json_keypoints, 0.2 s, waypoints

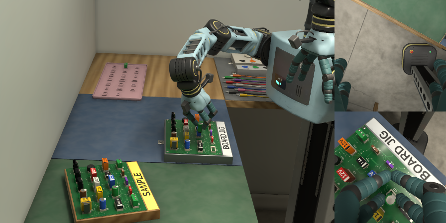R 446 8 104, -47 -18 -87, -36 93 0, 0, tips 19 -5 130, 19 8 130, -19 14 131, -19 -14 131. L 403 404 355, 0 0 -100, 0 -100 0, 112, tips 19 66 131, 19 -66 131, -19 -66 131, -19 66 131. Base. Camera 1200 1217 755, -42 -81 -40, -90 44 5
{"right": {"points": [502.4, 29.7, 207.3, 450.1, -1.8, 103.6, 442.8, 16.8, 103.5], "thumb": [18.8, -5.0, 130.5], "index": [18.6, 8.1, 130.2], "middle": [-18.6, 14.5, 131.0], "ring": [-18.6, -14.0, 130.9]}, "left": {"points": [402.6, 403.9, 474.5, 402.5, 337.8, 354.7, 402.5, 469.5, 354.4], "thumb": [18.6, 66.1, 131.1], "index": [18.6, -66.1, 131.0], "middle": [-18.6, -66.1, 131.0], "ring": [-18.6, 66.1, 131.0]}, "base": [0.0, 0.0, 0.000]}

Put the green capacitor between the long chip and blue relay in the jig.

{"right": {"points": [502.9, 28.1, 187.8, 449.2, -1.2, 84.1, 442.7, 18.1, 84.0], "thumb": [18.8, -2.6, 129.6], "index": [18.6, 4.7, 128.7], "middle": [-18.6, 9.6, 129.4], "ring": [-18.6, -8.4, 129.5]}, "left": {"points": [402.7, 403.3, 474.6, 402.6, 337.5, 354.6, 402.6, 469.2, 354.6]}, "base": [-0.1, 0.0, 0.000]}
